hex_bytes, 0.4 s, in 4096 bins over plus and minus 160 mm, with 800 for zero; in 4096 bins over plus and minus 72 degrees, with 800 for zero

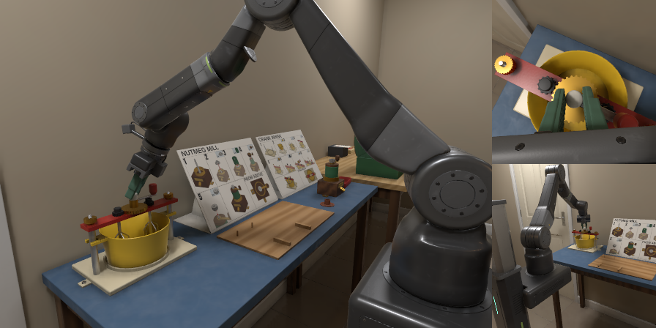R -300 240 759, -50 87 6, 13 1 99, 20. Base. Camera 434, 0 21 98, 100 0 0

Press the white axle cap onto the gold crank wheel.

80F8007EC7FF7F6807FFF800800800
